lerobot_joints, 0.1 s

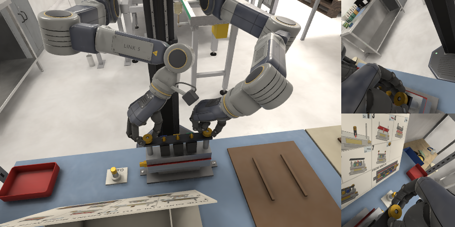R joints 7 96 -100 74 72 -109 135, 531 -85 1032, 1 0 -100, 34 -94 1, 22, tips 15 28 124, 24 65 125, 7 66 126, -10 40 66, -21 39 60. L joints 17 84 -79 46 115 -102 -99, 531 87 1032, 0 0 -100, 67 74 0, 21, tips 15 -28 125, 24 -62 126, 6 -66 126, -10 -40 66, -22 -39 59. Torso joints 630. Base. Camera 920 -44 1483, -72 5 -69, 11 99 -4
{"right_j1.pos": 6.6, "right_j2.pos": 95.9, "right_j3.pos": -100.1, "right_j4.pos": 74.4, "right_j5.pos": 72.1, "right_j6.pos": -108.8, "right_j7.pos": 134.8, "right_grip.pos": 23, "right_thumb_x.pos": 15.4, "right_thumb_y.pos": 28.0, "right_thumb_z.pos": 124.1, "right_index_x.pos": 23.9, "right_index_y.pos": 65.1, "right_index_z.pos": 125.3, "right_middle_x.pos": 6.6, "right_middle_y.pos": 65.5, "right_middle_z.pos": 125.9, "right_ring_x.pos": -9.6, "right_ring_y.pos": 40.2, "right_ring_z.pos": 65.8, "right_little_x.pos": -21.1, "right_little_y.pos": 38.9, "right_little_z.pos": 59.6, "left_j1.pos": 17.4, "left_j2.pos": 84.2, "left_j3.pos": -78.7, "left_j4.pos": 46.1, "left_j5.pos": 114.6, "left_j6.pos": -101.7, "left_j7.pos": -99.4, "left_grip.pos": 22, "left_thumb_x.pos": 14.9, "left_thumb_y.pos": -28.4, "left_thumb_z.pos": 124.8, "left_index_x.pos": 24.2, "left_index_y.pos": -62.3, "left_index_z.pos": 125.9, "left_middle_x.pos": 6.1, "left_middle_y.pos": -66.1, "left_middle_z.pos": 126.0, "left_ring_x.pos": -9.8, "left_ring_y.pos": -40.3, "left_ring_z.pos": 65.8, "left_little_x.pos": -21.5, "left_little_y.pos": -39.4, "left_little_z.pos": 59.3, "t1.pos": 630.0, "forward.pos": 0.0, "left.pos": 0.0, "turn_left.pos": 0.0}

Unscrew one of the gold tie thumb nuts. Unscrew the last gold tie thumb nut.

{"right_j1.pos": 6.6, "right_j2.pos": 95.8, "right_j3.pos": -100.0, "right_j4.pos": 74.4, "right_j5.pos": 72.1, "right_j6.pos": -108.8, "right_j7.pos": 134.5, "right_grip.pos": 5, "right_thumb_x.pos": 16.4, "right_thumb_y.pos": 46.1, "right_thumb_z.pos": 119.1, "right_index_x.pos": 22.8, "right_index_y.pos": 57.7, "right_index_z.pos": 123.3, "right_middle_x.pos": 5.5, "right_middle_y.pos": 55.6, "right_middle_z.pos": 121.9, "right_ring_x.pos": -9.6, "right_ring_y.pos": 40.2, "right_ring_z.pos": 63.4, "right_little_x.pos": -21.1, "right_little_y.pos": 38.9, "right_little_z.pos": 57.6, "left_j1.pos": 17.4, "left_j2.pos": 84.2, "left_j3.pos": -78.8, "left_j4.pos": 46.1, "left_j5.pos": 114.5, "left_j6.pos": -101.7, "left_j7.pos": -99.1, "left_grip.pos": 4, "left_thumb_x.pos": 17.4, "left_thumb_y.pos": -50.1, "left_thumb_z.pos": 117.8, "left_index_x.pos": 22.7, "left_index_y.pos": -53.8, "left_index_z.pos": 122.4, "left_middle_x.pos": 6.1, "left_middle_y.pos": -55.1, "left_middle_z.pos": 121.5, "left_ring_x.pos": -9.8, "left_ring_y.pos": -40.3, "left_ring_z.pos": 63.3, "left_little_x.pos": -21.5, "left_little_y.pos": -39.5, "left_little_z.pos": 57.3, "t1.pos": 630.2, "forward.pos": 0.0, "left.pos": 0.1, "turn_left.pos": 0.0}
